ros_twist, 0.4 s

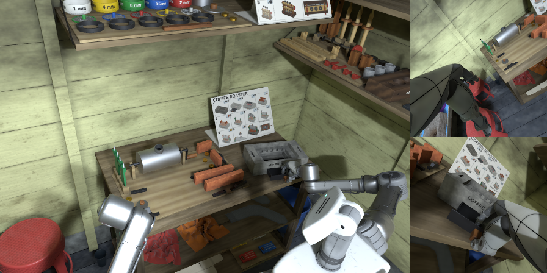R 672 -479 36, 23 -8 -97, 93 -28 24, 28, tips 15 29 134, 26 73 135, 8 73 135, -11 47 60. L 484 469 321, 0 0 -100, -100 0 0, 104, tips 9 10 133, 25 -112 135, 7 -113 135, -11 -113 131. Base. Camera -237 604 1202, 70 -43 -58, -48 -88 7

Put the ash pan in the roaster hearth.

right_twist: {linear: {x: 0.036, y: -0.011, z: -0.005}, angular: {x: 0.00, y: 0.00, z: 0.00}}
right_gripper: {position: 0.013}
right_thumb: {thumb_x: 0.000, thumb_y: 0.000, thumb_z: 0.000}
right_index: {index_x: 0.000, index_y: 0.000, index_z: 0.000}
right_middle: {middle_x: 0.000, middle_y: 0.000, middle_z: 0.000}
right_ring: {ring_x: 0.000, ring_y: 0.000, ring_z: 0.000}
left_twist: {linear: {x: 0.000, y: 0.000, z: 0.000}, angular: {x: 0.00, y: 0.00, z: 0.00}}
left_gripper: {position: 0.104}
left_thumb: {thumb_x: 0.000, thumb_y: 0.000, thumb_z: 0.000}
left_index: {index_x: 0.000, index_y: 0.000, index_z: 0.000}
left_middle: {middle_x: 0.000, middle_y: 0.000, middle_z: 0.000}
left_ring: {ring_x: 0.000, ring_y: 0.000, ring_z: 0.000}
cmd_vel: {linear: {x: 0.000, y: 0.000}, angular: {z: 0.000}}
